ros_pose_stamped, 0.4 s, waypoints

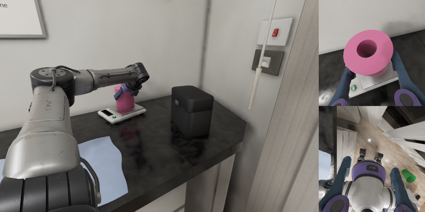R 372 62 346, 0 0 -100, 0 -100 0, 100. L 387 850 116, -1 76 -65, 100 2 1, 90. Camera 91 78 387, 50 78 -38, 84 -54 0
right_pose: {position: {x: 0.3717, y: 0.0620, z: 0.3459}, orientation: {x: -1.000, y: 0.000, z: 0.000, w: 0.000}}
right_gripper: {position: 0.1000}
left_pose: {position: {x: 0.3870, y: 0.8502, z: 0.1157}, orientation: {x: -0.634, y: -0.650, z: -0.297, w: 0.295}}
left_gripper: {position: 0.0905}

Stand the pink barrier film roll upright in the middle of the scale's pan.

right_pose: {position: {x: 0.3715, y: 0.0616, z: 0.3460}, orientation: {x: -1.000, y: 0.000, z: 0.000, w: 0.000}}
left_pose: {position: {x: 0.3870, y: 0.8497, z: 0.1081}, orientation: {x: -0.631, y: -0.652, z: -0.298, w: 0.297}}
left_gripper: {position: 0.0812}
